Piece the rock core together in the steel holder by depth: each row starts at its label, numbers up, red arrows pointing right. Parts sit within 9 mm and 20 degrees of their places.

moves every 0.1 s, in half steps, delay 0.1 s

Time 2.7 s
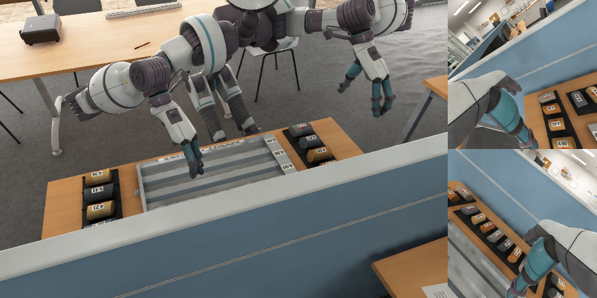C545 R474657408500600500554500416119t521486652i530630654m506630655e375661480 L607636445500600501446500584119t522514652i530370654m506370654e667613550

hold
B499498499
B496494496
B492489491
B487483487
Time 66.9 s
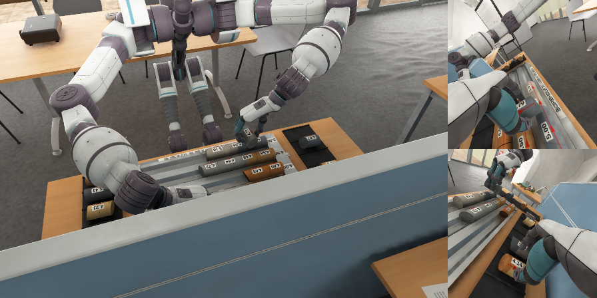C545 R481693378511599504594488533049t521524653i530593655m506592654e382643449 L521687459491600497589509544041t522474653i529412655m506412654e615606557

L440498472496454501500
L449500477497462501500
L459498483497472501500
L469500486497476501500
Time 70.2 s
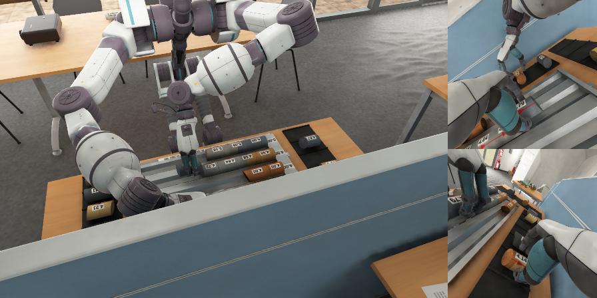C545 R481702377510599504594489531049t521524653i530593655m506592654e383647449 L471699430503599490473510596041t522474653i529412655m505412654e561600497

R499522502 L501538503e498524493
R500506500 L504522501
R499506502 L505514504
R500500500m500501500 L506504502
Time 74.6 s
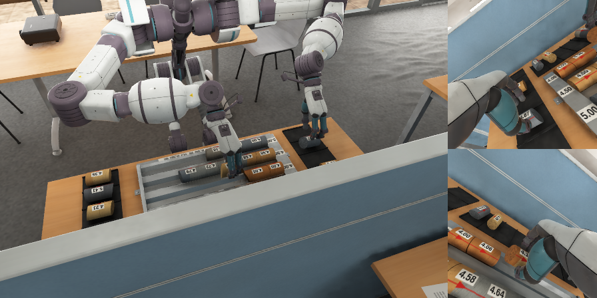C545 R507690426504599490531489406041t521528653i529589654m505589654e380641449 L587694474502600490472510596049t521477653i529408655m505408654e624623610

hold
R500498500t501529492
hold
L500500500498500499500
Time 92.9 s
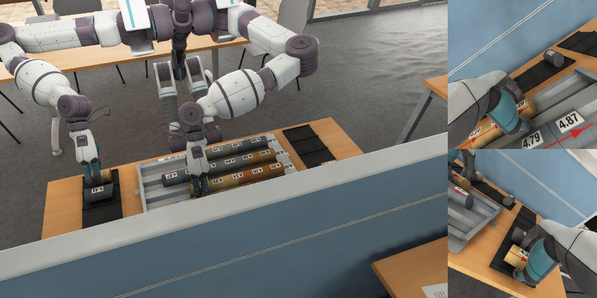C545 R387705431503599490526490404047t522526653i530593655m506593655e290628531 L479706414503599490470510595042t522474653i530412655m506412654e570627499

Rt500504500 Lt500501500m500499500
Ri500496499m500498499 Lt499501500i500500499
Rt501515497i500489498m500494498 L500500500t499504500i500498500m500497500
Rt502525493i500482496m500490497 L500492500i500497500
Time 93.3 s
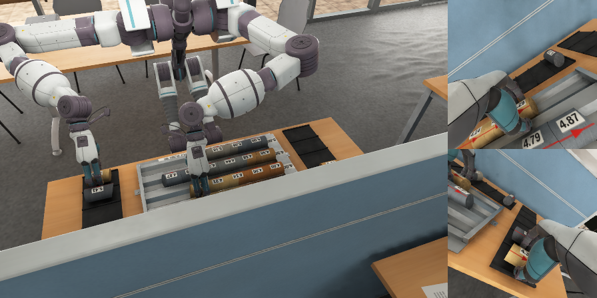C545 R387706431503599490526490404044t522528653i530592654m506593654e290628531 L480706414503599490470510595045t522475653i530410654m506410655e570627499

R500500500t502529491i500480496m500489497 L500480500t499504500
R500488500t503529492m500489498 L500464500t500501500i500499500
R500474500i499480496 L500452500500502500500t500499500e503470503
R500452500 L507446492500514500500t500498500e515464511
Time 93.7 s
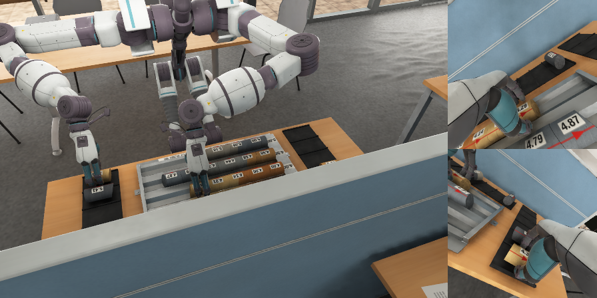C545 R387705431503599490526490404041t522530653i530591654m506592654e290628531 L479700414503599490470511595051t522479653i530408655m506407655e570624499

R504434499 L515448480500532500500e536466526
R525424494 L526462464500554500500e551484538
R551428487500498500500 L534478454499568502500e552492540
R571456481 L534496454499568502500e543486535
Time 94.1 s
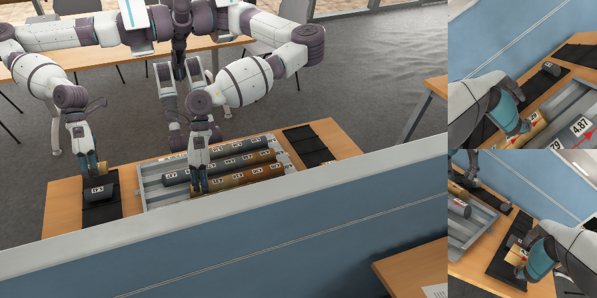C545 R390691430503599490526489404041t522529653i529591655m505591655e290628529 L483691409502599490499510599049t522477653i530408655m506407655e579619505

R585478473 L531496456499562504500e526480523
R586494474500498500500 L526498460499556504500
R580494475 L524496464499550504500
R574494480e540504423 L523498468499546502500
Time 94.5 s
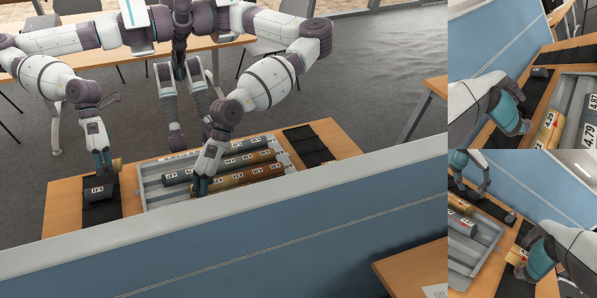C545 R407687425503599490528490404041t522529653i529591655m505591655e298632510 L489691400497600491541510591049t522477653i530408655m506407655e582617508

R571494483e543504428 L523498468499544502500
R572492479498498499500e544508430 L521500467499544502500e493568489
R576500479e549512428 L524504466499546502500e487600487
R579500477t502529491e555510428 L524504464499548502500e471610480
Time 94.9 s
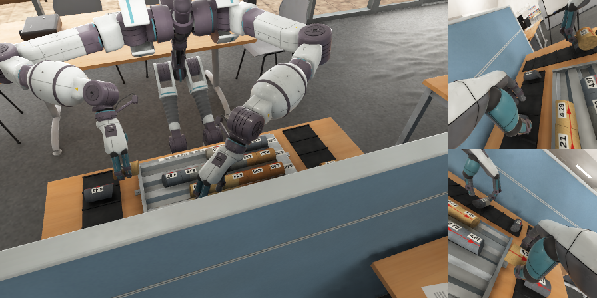C545 R423686421503599490528490405041t522529653i529591655m505591655e308633495 L493690394494600493569510572049t522477653i530408655m506407655e581630506

R588500476500498500500e563510422 L527508463499550502500e451594469
R604500471498496499500e581514413 L527510463498554499500
R615502470e595516409 L522514465498550499500
R608504472e587510421 L515514473500538500500
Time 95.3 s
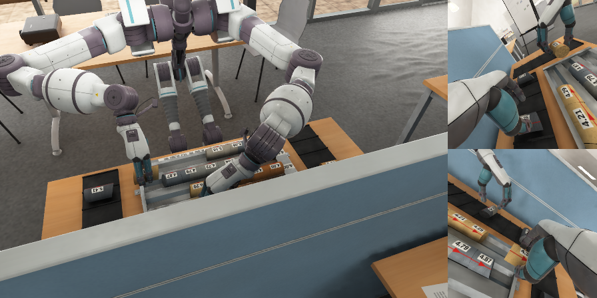C545 R443687415503599490530490405041t522530653i529591655m505591655e324636477 L498692386490599495590511541049t522477653i530408655m506407655e569644499

R588508476500498500500 L509516484501524498500
R562510484 L504508493
R537510491 L501498498499504497500
R515504499
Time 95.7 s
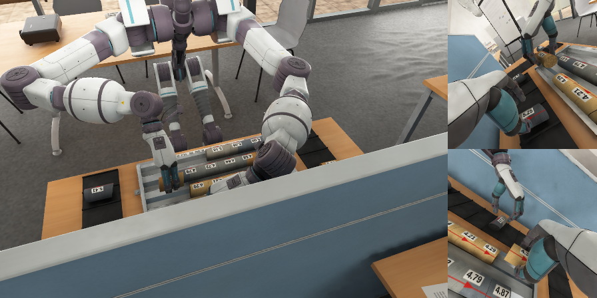C545 R460690410503600491531490405041t522530653i529591655m505591655e337638467 L500694383489599497596511527049t522477653i530408655m506407655e562645495

R502500501 L497498501501500498500
hold
hold
R499514502498498499500 L499518502t500502500i500497500m500498500
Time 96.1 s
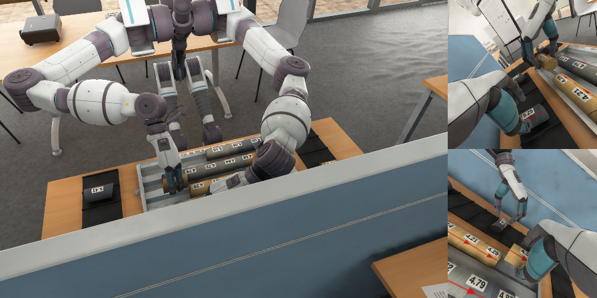C545 R461690410503599490531490405041t522530653i529591655m505591655e337639467 L500694383490599497596510527049t522477653i530408655m506407655e562645495

R501532503 L499536502
R501546503500498500500 L497546501m500498500
R500548500e499512502 L498544499
R499546502t501529491 L500536500
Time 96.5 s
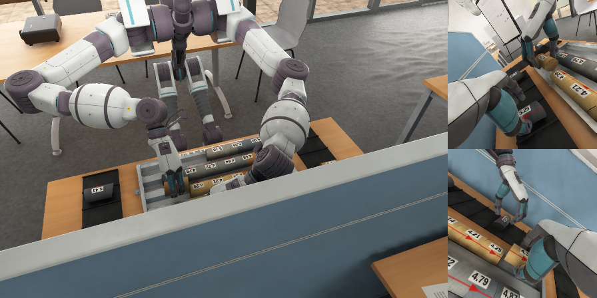C545 R461698411503599490532489406041t522530653i529591655m505591655e337642467 L500701383490599497596510527053t522479653i530405655m506405655e561649495

R502536501 L502522501
R503524503 L502510501
R504514501 L500506500
R506506502
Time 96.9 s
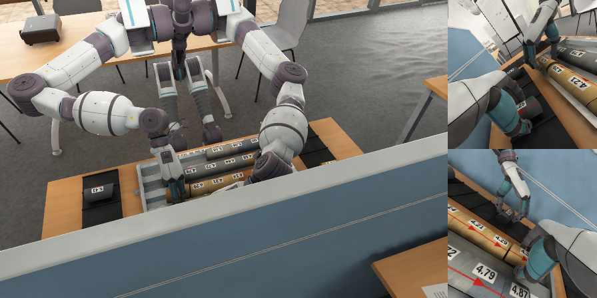C545 R461705411503599490532489406041t521530653i529591655m505591655e338645467 L500706383490599497596510527053t522479653i530405655m506405655e560651495

R506504502
hold
hold
R502504501
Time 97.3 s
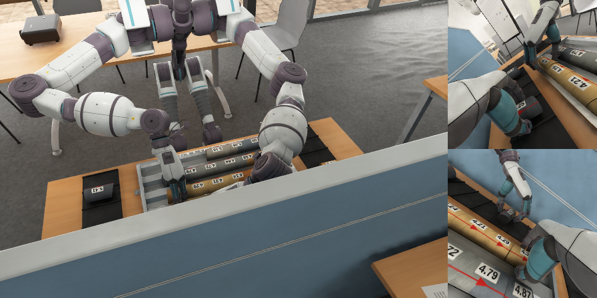C545 R462706411503599490532490406041t519530653i529591655m505592655e338645467 L500706383490599497596510527053t522479653i530405655m506405655e560651495

hold
L502500501
hold
hold
Rt505528492m501488496
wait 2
Rt502515497i500490498m500494499 Lt500496500i500504500m500504500
R502502501t499500500i499500500m499500500 L500502500t500494500i500505500m500505500
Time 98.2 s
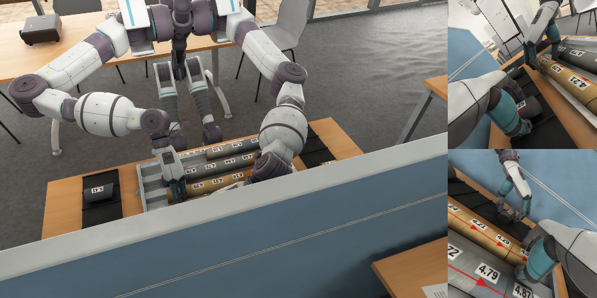C545 R462706411503599490532490406041t520530653i529591655m506592655e339645467 L500706383490599497596510527053t522479653i530405655m506405655e560651495

Rt500499500i500501500m500501500 Li500505500m500505500
R501500503 Lt500496500i500505500m500505500
Rt500499500i501500500m500501500 Lt500501500i500505500m500501500
R500500500i500501500 Lt500495499i500503499m500502499
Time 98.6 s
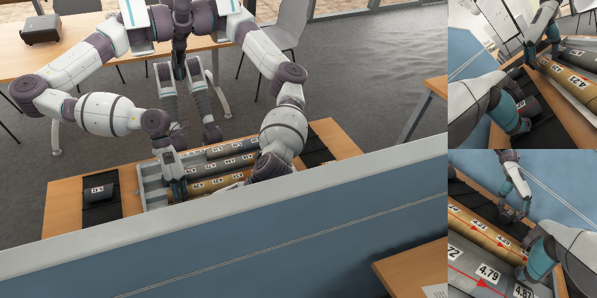C545 R462705411503599490532490406045t519528653i529593655m506593655e339645467 L500706383490599497596510527044t522475653i530410655m506410655e560651495

R500492500t500498500i500502500m500502500 Lt501483497i499509498m500505498
R500480500t500498500 Lt502471493i499516496m500509497
R500462500m501500500 L500490500t502469492i499518496
R499452497500502500500i500499500m500498500e501476496 L500474500i500519495m500511497
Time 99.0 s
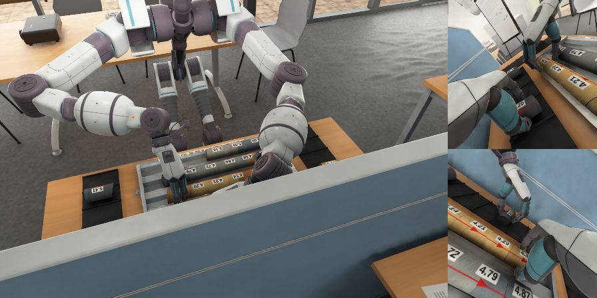C545 R462703411504599490532489406049t519526653i529595655m505595655e338644467 L500706383490599497596510527041t522473653i530411654m506411654e560651495

R494446485500514500500t501498500i500498500e509474490 L500452500t503470492i500520495
R490448474500530500500t502498500e525480483 L500440500
R484464453500552500500e543488472 L500454500
R477482434500570500500e560496463 L500480500
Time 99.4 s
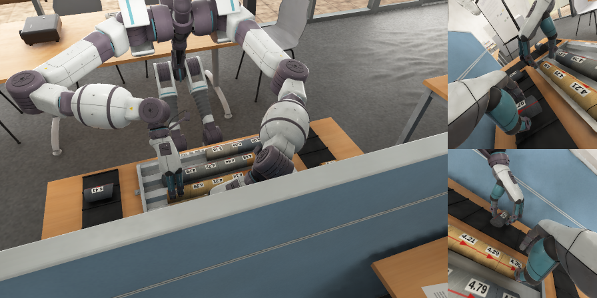C545 R461692407502599489518489402048t520524653i529593655m505593655e343639464 L500697383490599497596510527041t521473653i530412654m505411654e562646495

R476494425502578501500e577504458
R474496424501580503500e588504457
R474498426499582502500e593504459
R474498426497582503500e592504463 L498492506500498500500
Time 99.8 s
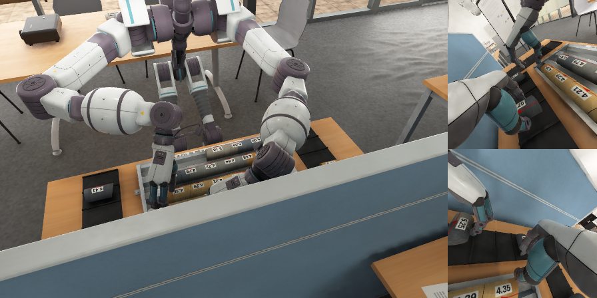C545 R455690391497600491462491408049t521524653i529593655m505593655e359640456 L500696383490599497596510527041t521473653i530412654m505411654e562646495

R474502426499580504500e596498464 L493466523500486500500e544484525
R477506429501576504500e595472468 L484444543500470500500e580468545
R481504443499562504500e580458475 L480448563500458500500e597462559
R486500460497546503500e562462483 L473472577499454502500e595450565
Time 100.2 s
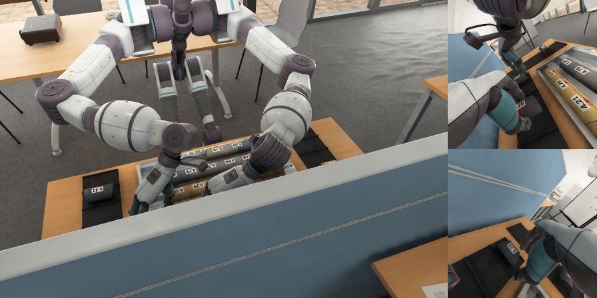C545 R449691376493600495419491442049t521524653i529593655m505593655e377636449 L498689389491600496591509541041t521473653i530412654m505411654e575641503

R486504466497536501500e550472489 L471488581499452502500e583442561
R490506474499526502500e540478492 L471492575499452502500e562442550
R491510482499518502500e529486495 L473496571501454503500e546438540
R496508486497514501500e522490497 L474496567501458503500e532432531
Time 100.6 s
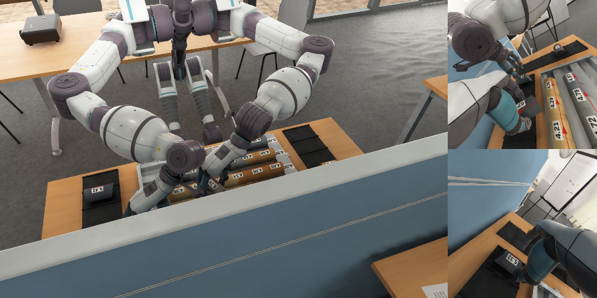C545 R447692369490599497408490463049t521524653i529593655m505593655e386631448 L492687404494600493571510570041t522473653i530412654m505411654e589628513

R495508490498512499500e518492497 L473494569501458503500e522444522
R497504495500506500500 L473496571502456501500e515470518
L473498571500454500500e506484508
L473498569500454500500e498494499
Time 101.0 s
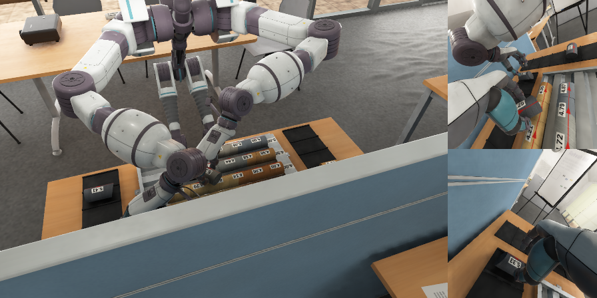C545 R446694368490599497405490470049t521524653i529593655m505593655e388630447 L487687419495599491545510589041t522473653i530412654m505411654e592620517

L468500580502446501500e489502488
L463504593503436499500e470504469
L462504597503434499500e452500455
L464504591501438498500e443498448
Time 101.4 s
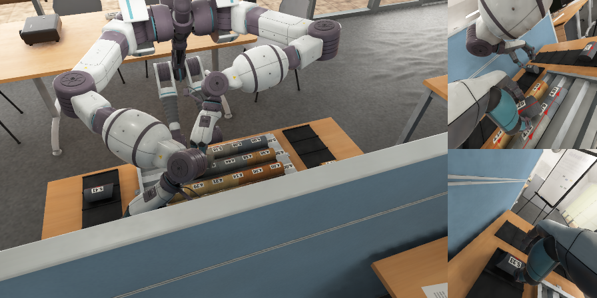C545 R446693368490599497405490470049t521524653i529593655m505593655e388630447 L480687436498599489505511599041t522473653i530412654m505411654e588621513

L469508576501448496500e440504447
L478514556503462497500e445508455
L487514534503476497500e462508469
L495508515503488497500e480504483
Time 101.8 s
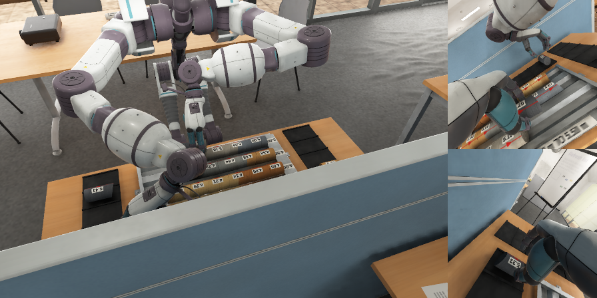C545 R446694368490599497405490470049t521524653i529593655m505593655e388630447 L474690451502599489472511595041t522473653i530412654m505411654e578623505

Le490498492
hold
hold
hold
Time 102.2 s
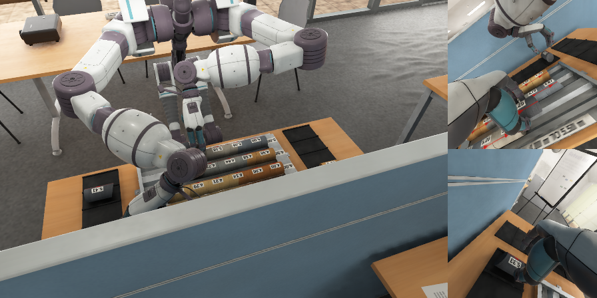C545 R446693368490599497405490470049t521524653i529593655m505593655e388630447 L474690452503599490469511594041t522473653i530412654m505411654e577623504

R502520494t501498501i500501500m500501500e509496499 L499516497502502501500
R501538492500502500500t501497501i500502500m500502500e515492499 L495532496502504501500
R500546494t500497500e513504498 L497546497
R499544496e506514500 L500550500
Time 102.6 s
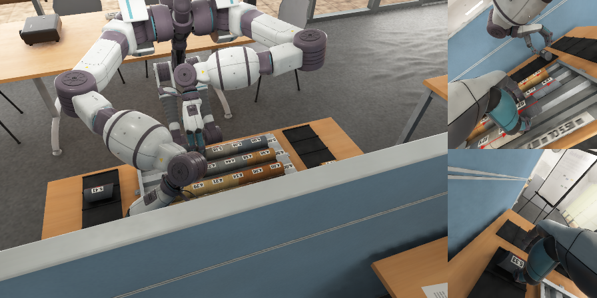C545 R446699366490599497405490470052t521522654i529594655m505594655e391630447 L473695451503600490470510595041t522473653i530412654m505411654e576626503

R500536500 L501548503
R502520501 L501536503
R501512503 L503524503
R499506502 L506514502
